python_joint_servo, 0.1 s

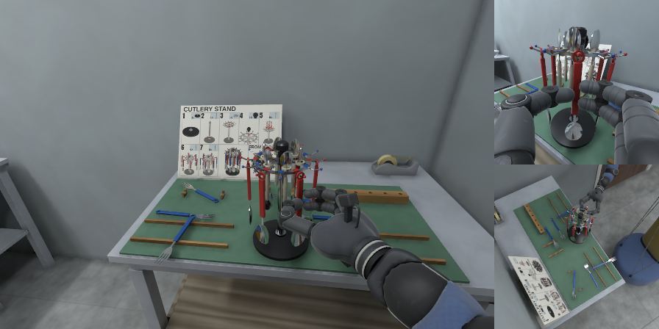R joints 9 75 -81 116 51 10 138, 533 -351 193, 86 50 -9, 50 -86 0, 6, tips 0 -15 159, 15 13 160, -15 13 161. Torso joints 896. Base. Camera 76 -320 504, 88 16 -44, 15 -99 -5
arm.servo_j([0.157, 1.304, -1.410, 2.033, 0.899, 0.169, 2.402])
arm.gripper.move(0.006)
arm.move_thumb(0.000, -0.015, 0.159)
arm.move_index(0.015, 0.013, 0.160)
arm.move_middle(-0.015, 0.013, 0.161)
torso.move(0.896)
base.move(0.000, 0.000, 0.000)

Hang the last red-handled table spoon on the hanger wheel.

arm.servo_j([0.153, 1.303, -1.409, 2.040, 0.906, 0.147, 2.393])
arm.gripper.move(0.000)
arm.move_thumb(0.000, -0.011, 0.157)
arm.move_index(0.015, 0.008, 0.158)
arm.move_middle(-0.015, 0.010, 0.160)
